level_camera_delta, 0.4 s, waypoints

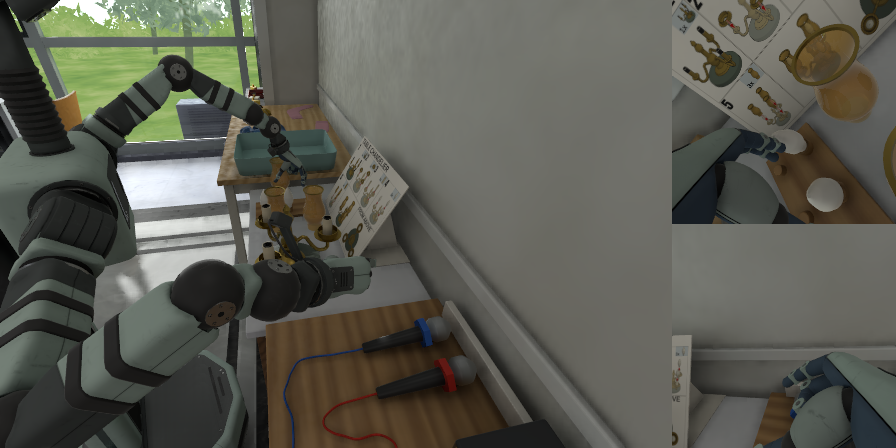R 24 360 423, 0 57 82, 100 -1 0, 47, tips 12 -1 104, 12 79 105, 5 37 62, -9 34 55. L -160 514 1049, -24 97 -8, -92 -26 -29, 81, tips 12 11 103, 20 -89 104, 5 -90 106, -8 -34 55. Base. Camera 648, 1 55 83, 100 -1 0

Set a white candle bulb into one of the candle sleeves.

R500500500500500500499t500499500i500500500m500500500 L491532501500500500477t500482501i500517501m500514499r500500500 B500500500
